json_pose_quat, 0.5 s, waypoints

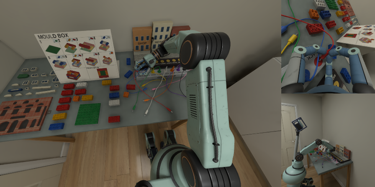R 506 174 64, -30 81 -50, 86 46 24, 6, tips 0 -13 131, 5 7 130, -7 8 131. Base. Camera 51 202 552, 49 -6 -87, -12 -99 0
{"arm": {"position": [0.506, 0.174, 0.064], "rotation": [0.366, -0.394, -0.771, -0.341], "gripper": 0.006, "thumb": [0.000, -0.013, 0.131], "index": [0.005, 0.007, 0.130], "middle": [-0.007, 0.008, 0.131]}, "base": [0.000, 0.000, 0.000]}

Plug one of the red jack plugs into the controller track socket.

{"arm": {"position": [0.509, 0.172, 0.058], "gripper": 0.000, "thumb": [0.000, -0.002, 0.125], "index": [-0.003, -0.002, 0.121], "middle": [0.004, -0.002, 0.121]}}
